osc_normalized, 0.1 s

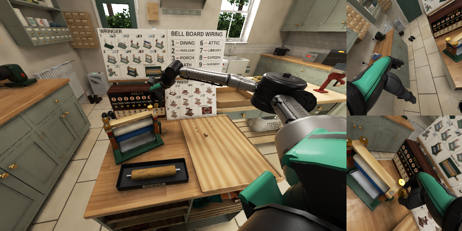R 589 -229 262, 0 0 -100, 95 31 0, 12, tips 15 28 124, 15 66 125, 7 45 63, -10 43 56, -22 42 51. L 420 338 505, 0 0 -100, -100 0 0, 96, tips 15 12 123, 21 -106 124, 4 -106 125, -13 -107 122, -28 -104 102. Base. Head -29 35. Camera 89 -43 577, 70 -40 -59, -49 -87 1

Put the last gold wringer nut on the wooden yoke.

[-0.001, 0.004, 0.000, 0.000, 0.000, 0.000, 1.00, 0.000, 0.000, 0.000, 0.000, 0.000, 0.000, 0.000, 0.000, 0.000, 0.000, 0.000, 0.000, 0.000, 0.000, 0.000, 0.000, 0.000, 0.000, 0.000, 0.000, 0.000, -1.00, 0.000, 0.000, 0.000, 0.000, 0.000, 0.000, 0.000, 0.000, 0.000, 0.000, 0.000, 0.000, 0.000, 0.000, 0.000, 0.000, 0.000, 0.000, 0.000, 0.000]
